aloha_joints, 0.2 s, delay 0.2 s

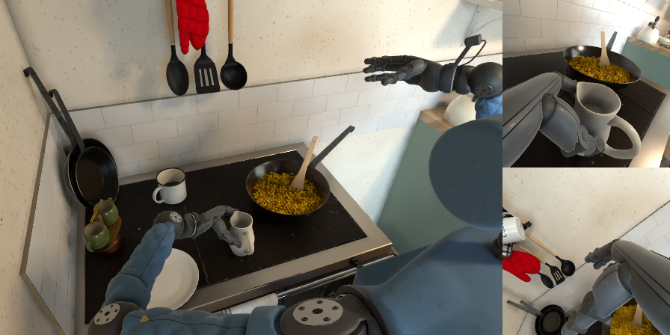R joints 65 40 -18 122 59 -75 109, 514 -151 491, 30 93 -20, 94 -33 -9, 96, tips 17 -13 122, 29 106 124, 6 107 125, -18 107 121. L joints 58 56 -71 86 127 -44 -12, 499 199 72, -34 -66 -67, -89 46 0, 60, tips 18 -8 124, 27 -84 125, 6 -87 125, -16 -81 121. Torso joints 388. Camera -94 414 803, 73 -30 -62, -36 -93 3
[1.011, 0.974, -1.236, 1.507, 2.218, -0.770, -0.201, 0.63, 0.018, -0.008, 0.124, 0.027, -0.084, 0.125, 0.006, -0.087, 0.125, -0.016, -0.081, 0.121, 1.137, 0.692, -0.312, 2.138, 1.038, -1.312, 1.900, 1.00, 0.017, -0.013, 0.122, 0.029, 0.106, 0.124, 0.006, 0.107, 0.125, -0.018, 0.107, 0.121, 0.388]

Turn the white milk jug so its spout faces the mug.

[1.011, 0.973, -1.237, 1.505, 2.218, -0.771, -0.200, 0.63, 0.018, -0.007, 0.124, 0.027, -0.085, 0.125, 0.006, -0.088, 0.125, -0.016, -0.082, 0.121, 1.138, 0.692, -0.313, 2.138, 1.038, -1.312, 1.901, 1.00, 0.017, -0.013, 0.122, 0.029, 0.106, 0.124, 0.006, 0.107, 0.125, -0.018, 0.107, 0.121, 0.388]
